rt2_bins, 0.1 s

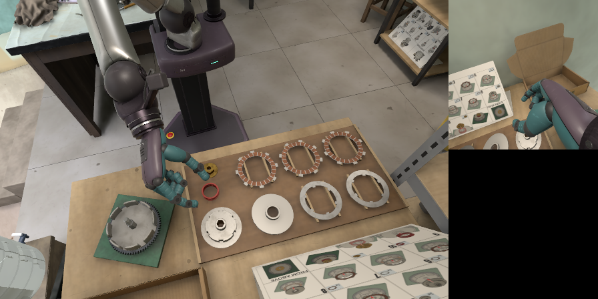R 696 -84 238, 44 62 -65, 81 -58 0, 26, tips 15 18 125, 15 75 125, 6 43 74, -10 40 66, -22 39 60. Camera 911 -68 689, -53 11 -84, 29 95 -6

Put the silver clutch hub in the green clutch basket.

0 128 128 120 128 128 128 185 128 128 128 128 128 128 128 128 128 128 128 128 128 128 128
